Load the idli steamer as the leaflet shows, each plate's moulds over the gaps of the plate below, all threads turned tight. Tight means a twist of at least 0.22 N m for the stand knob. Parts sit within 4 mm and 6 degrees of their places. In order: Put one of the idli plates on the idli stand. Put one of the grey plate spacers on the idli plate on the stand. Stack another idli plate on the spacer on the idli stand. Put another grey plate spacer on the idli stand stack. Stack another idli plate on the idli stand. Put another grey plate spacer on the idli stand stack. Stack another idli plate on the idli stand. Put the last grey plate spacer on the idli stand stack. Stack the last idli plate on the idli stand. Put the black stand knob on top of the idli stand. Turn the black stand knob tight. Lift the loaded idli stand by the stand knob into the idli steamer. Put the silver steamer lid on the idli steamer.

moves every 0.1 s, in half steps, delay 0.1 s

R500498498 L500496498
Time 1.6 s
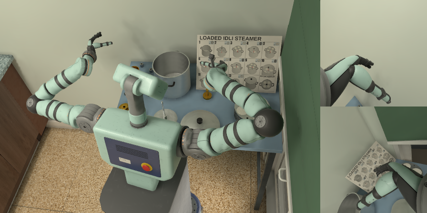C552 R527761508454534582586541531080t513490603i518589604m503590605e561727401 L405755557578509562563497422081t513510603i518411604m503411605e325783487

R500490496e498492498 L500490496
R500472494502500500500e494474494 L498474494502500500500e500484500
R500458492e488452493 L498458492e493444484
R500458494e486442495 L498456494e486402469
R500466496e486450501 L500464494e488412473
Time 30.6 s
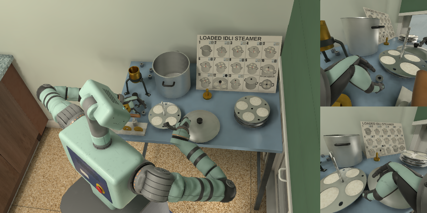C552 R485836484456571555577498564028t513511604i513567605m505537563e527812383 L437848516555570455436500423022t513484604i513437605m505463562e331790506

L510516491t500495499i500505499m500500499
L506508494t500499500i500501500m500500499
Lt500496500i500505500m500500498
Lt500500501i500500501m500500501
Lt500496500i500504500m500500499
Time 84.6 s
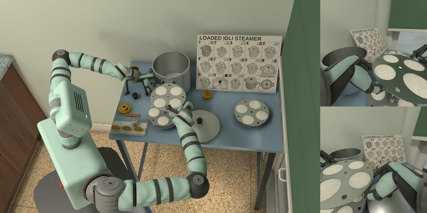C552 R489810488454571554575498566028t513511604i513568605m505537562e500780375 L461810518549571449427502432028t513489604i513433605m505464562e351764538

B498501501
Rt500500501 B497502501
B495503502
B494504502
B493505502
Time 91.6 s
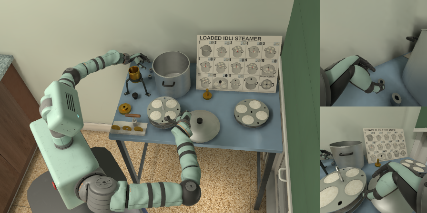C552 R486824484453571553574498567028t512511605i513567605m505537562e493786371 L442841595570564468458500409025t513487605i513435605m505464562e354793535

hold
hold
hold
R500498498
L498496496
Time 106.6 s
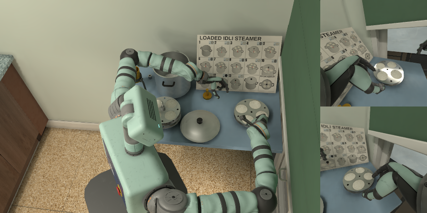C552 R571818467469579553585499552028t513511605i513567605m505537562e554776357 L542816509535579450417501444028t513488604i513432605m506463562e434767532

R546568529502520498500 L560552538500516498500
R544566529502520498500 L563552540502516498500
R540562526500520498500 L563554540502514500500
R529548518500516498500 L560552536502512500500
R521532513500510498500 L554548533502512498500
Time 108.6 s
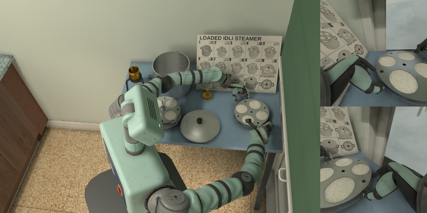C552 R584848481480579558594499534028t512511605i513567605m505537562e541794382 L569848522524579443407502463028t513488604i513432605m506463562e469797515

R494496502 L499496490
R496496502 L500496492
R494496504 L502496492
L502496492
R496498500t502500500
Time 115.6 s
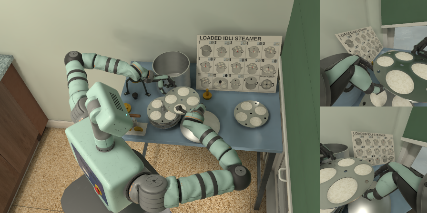C552 R502810482463578549579498562028t513511605i513567605m505537562e537778380 L476810514541579454423502436029t513489604i513432605m506463562e369760528

B497502505
B498502503
Ri500500501
B499501502
Rt500500499 Li501500499 B498501504
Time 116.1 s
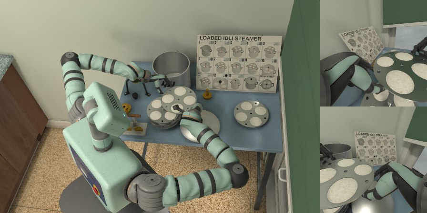C552 R500810483462578549578499563028t513511605i513568606m505537562e536778382 L474810515541579454424502435029t513489605i512433606m506463562e366760528

B496503506
B495504509
B494505511
B493505512
Rt501500500 B492506512
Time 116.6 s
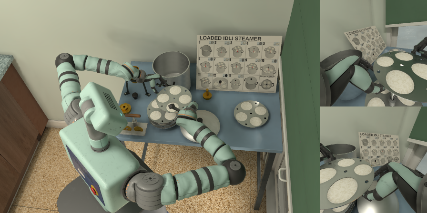C552 R493810486460578548576498565028t512511604i513568606m505537562e532778386 L466810517543579456426502432029t513489605i513433605m506463562e357760526

Ri501499499 B492506513
B492506513
Rt501500501 Lt501499499 B493505512
Ri500499500 B494505511
B495504510
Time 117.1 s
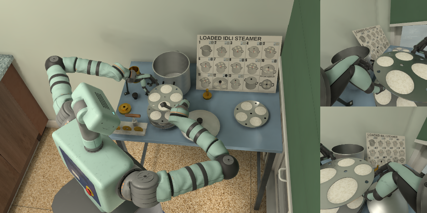C552 R484810490458578546572498569028t513511605i513568605m505537562e528778392 L455810519545579458430502429028t513489604i513433605m506463562e346760523

B496503507
B497502505
hold
Lt501499501
hold
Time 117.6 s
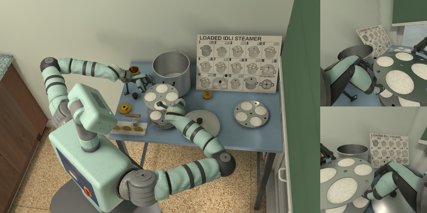C552 R481810491457578545571498570028t513511605i513567605m505537562e526778393 L452810520546579458431502428028t513489604i513433605m506463562e343760522

Ri500500501
hold
Rt500500499
hold
hold
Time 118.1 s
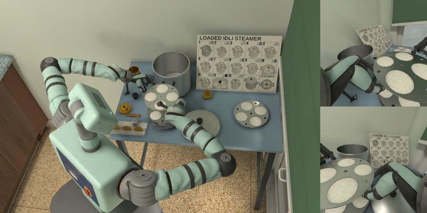C552 R481810491457578545571498570029t513511604i512568606m505537562e526778393 L452810520546579458431502428028t513488605i513433605m506463562e343760521

R500508498 L500506496
R500518498500498500500i501499499 L500518496500498500500
R500520498 L500522496t501500500
R502520496500498500500t501501501 L498520494500498500500i500500501
R500520496 L498518494t502500500
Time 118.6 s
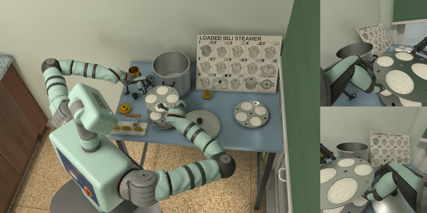C552 R481815491457578544570499571028t513511604i513567605m505537562e526781393 L451815519546579459432502427028t513489605i513432605m506463562e343763522

R500518498 L500516496502498500500
R500516498 L500516496
R500516498 L500516496
R500520498 L500520496i500501499
R498526496i500499501 L500526496
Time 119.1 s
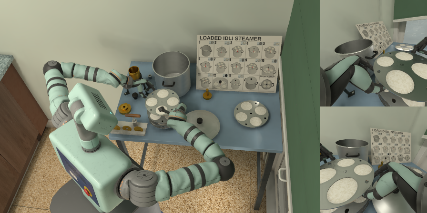C552 R481821491457579544570499571028t513511605i513567605m505537562e525786392 L451820519547579460432502426029t513489605i513433606m506463562e344767522

R500532496 L500532496
R500534498 L500534498
R500526498i500501500 L500526498t499500500
R500514496t500499500 L500514498i500499500
R500506496 L498504498
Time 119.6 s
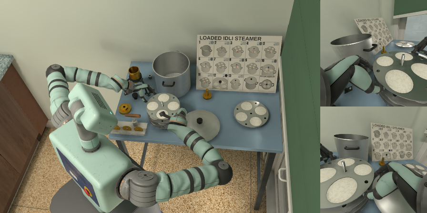C552 R482829491457579544570499571028t513511605i513568606m505537562e524791391 L451829519546579459432502426028t513489605i512433605m506463562e344773522

R502500494 L496500500
R506496492 L494496502
R508496492 L494494502
R507494490e508488492 L492494504
R507494490 L490494507
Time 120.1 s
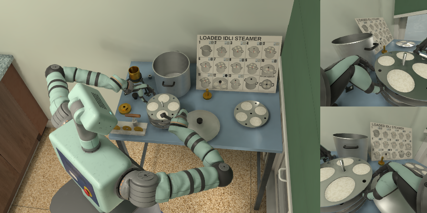C552 R483829489457578544570499571029t513511605i513568606m505537562e524791389 L450829521546579460432502426029t513489605i512432605m506463562e343772522

R506494492
hold
hold
hold
hold
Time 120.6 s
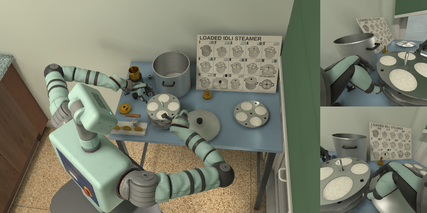C552 R484828489457579544570499571029t513511605i513568606m505537562e525790389 L449828521546579460432502426029t513489605i512432605m506463562e343771522

Le496524496
Le487548491
Le487556487
Le489560485
Le493566482
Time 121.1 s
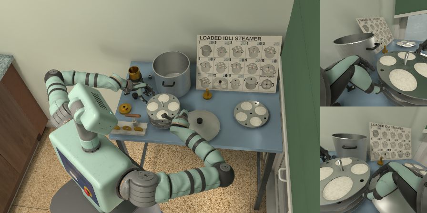C552 R484828489457579544570498571029t513511605i513568606m505537562e525790389 L449828521546579459432502426029t513489605i512432605m506463562e340782519

Le495574478
Le499562478
hold
L500496496500500500500
L500498496
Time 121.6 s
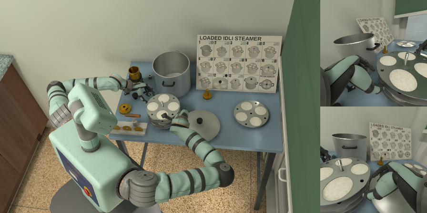C552 R484828489457579544570498571029t513511605i513568606m505537562e525790389 L449828521546579459432502426029t513489605i512432605m506463562e339793515

hold
R500496498 L500496498
R506486492 L494484502
R513470485 L487470509i500501500
R525452478502502500500 L471458516
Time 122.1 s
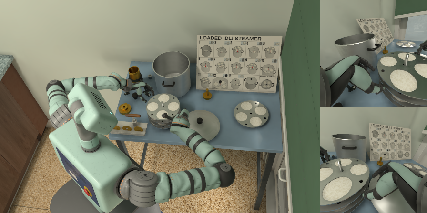C552 R485826487457578544570499571029t513511605i513568606m505537562e526788387 L448825523546579459432502426029t513489605i512432605m506463562e337790516

R536438474502504502500 L457450523t500499500
R554434467502508504500 L438454532498498500500t500496500i500504500m500500499
R570436460504514504500 L418464541t500499500i500501500m499500500e442412475
R573438456504516504500e516448435 L411468545498496498500t500499500e446416467
R575438455504516506500e510446433 L413468545e454432463
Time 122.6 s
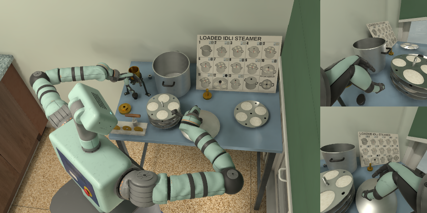C552 R501809478459576551577498564029t513511605i513568606m505537562e531775373 L429815533548578459434501425026t513487605i512435605m505463562e324767511

R578436457504516506500e504448434 L413470545500498500500e456474461
R578440457504514504500e498452438 L413470545500498500500e453520459
R574442460504514504500 L409470548498496500500
R570442462504514504500 L407470548498496500500
R558452468504512504500 L407472546498496500500
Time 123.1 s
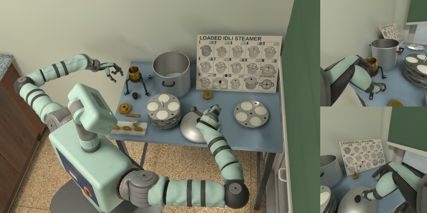C552 R522793468464572560585500552029t513511605i513568606m505537562e530761355 L406807546549577460436501423026t513487605i513434605m505463562e312770499

R541466476502510502500 L409472546
R523480485502506502500 L413472545498498500500
L416474543498496500500
L430478534
L447484525
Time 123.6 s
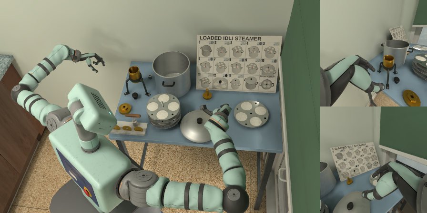C552 R528788465465570562587500548029t513511605i513568606m505537562e529759351 L383800558551576460438501421026t513487605i513434605m505463562e309774495

L471490512
L490496501
L498498498
hold
hold
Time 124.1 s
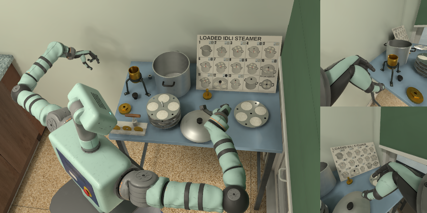C552 R528788465465570562587500548029t513511605i513568606m505537562e529759351 L380799560551577460438500421026t513487605i513434605m505463562e309774495

B500501493
B501502479
B502503463
B503504449
B503505440
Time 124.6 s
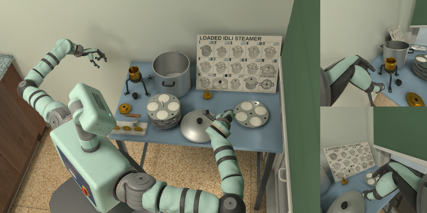C552 R534788453472570566592500539029t513511605i513568606m505537562e524759340 L396799563546577455430500428026t513487605i513434605m505463562e319774506

B504506435
L498496496 B504506434
B503505438
B502504448
B502503461
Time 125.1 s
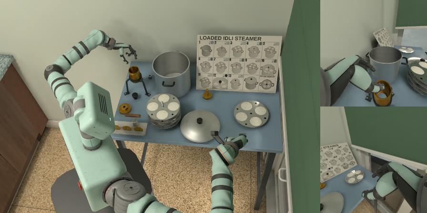C552 R542788424488570570599500517029t513511605i513568606m505537562e506759317 L434799564534577446416500446026t513487605i513434605m505463562e346774526

B502502477
hold
hold
R498496498
hold
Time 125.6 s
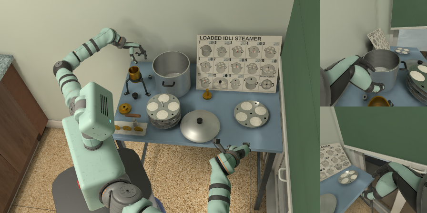C552 R543788419491570571599500513029t513511605i513568606m505537562e502759313 L441799563532577444413500450026t513487605i513434605m505463562e351774529

hold
hold
L501496522e519510509
L503498548498500498500e539516520
L506506570e562530526
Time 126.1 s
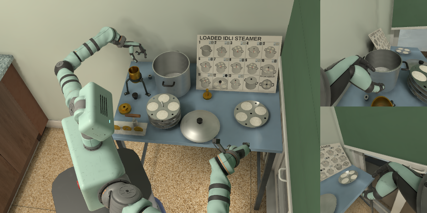C552 R543788419491570571599500513029t513511605i513568606m505537562e503759313 L441799568533576444413500450026t513487605i513434605m505463562e355776531

L507522580498498498500e578546527
L505556558496498498500e565550516
L504588528496500498500e546556503
L501598514498500498500
L499600512498498498500
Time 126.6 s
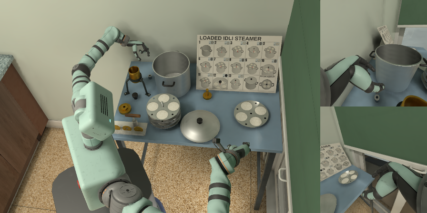C552 R543788419491570571599500513029t513511605i513568606m505537562e503759313 L443817582534573440413500450026t513487605i513434605m505463562e371790534

L499596512498498498500
L501590510498498498500
L500572508
L500550504500500500500
L498524500
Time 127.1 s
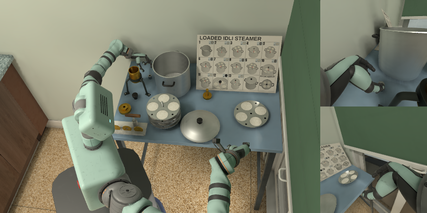C552 R543788419491570571599500513029t513511605i513568606m505537562e503759313 L443840585536570439414500449026t513487605i513434605m505463562e383799533

hold
hold
hold
hold
hold
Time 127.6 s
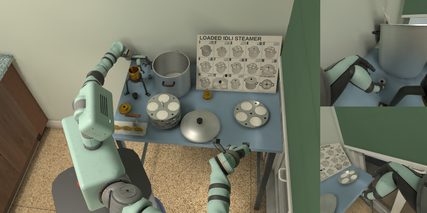C552 R543788419491570571599500513029t513511605i513568606m505537562e502759313 L443841585536571439414500449026t513487605i513434605m505463562e384799533

L500494498
L500494498
hold
L500496498
hold
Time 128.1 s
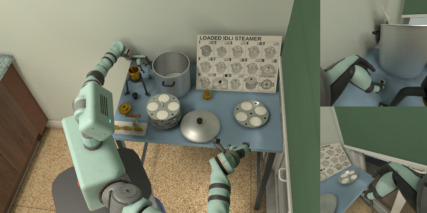C552 R543788419491570571599500513029t513511605i513568606m505537562e502759313 L443841585536571439414500449026t513487605i513434605m505463562e384799534

hold
L502512492
L505528486t500498500i500502500m501500500
L507530486t500496500i500504500m501500499
L505524486t500498500i500502500m501500500
